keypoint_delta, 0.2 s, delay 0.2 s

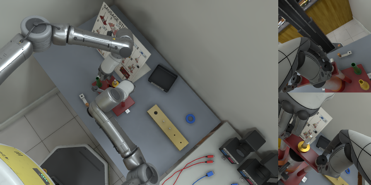R -4 1079 348, 0 100 0, 63 0 78, 13, tips 15 29 134, 17 69 135, 7 47 79, -11 44 70. L -87 1080 449, 0 100 0, 63 0 77, 24, tips 15 -31 134, 26 -72 135, 7 -70 135, -11 -43 71. Base. Camera 1340, 6 95 31, 100 -7 0

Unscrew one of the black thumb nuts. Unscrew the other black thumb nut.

R500500500523500505476500494t502520494i503481494m500500494r500500496 L500500500469500492530500508t501481494i499511497m499509496r500500494 B500500500
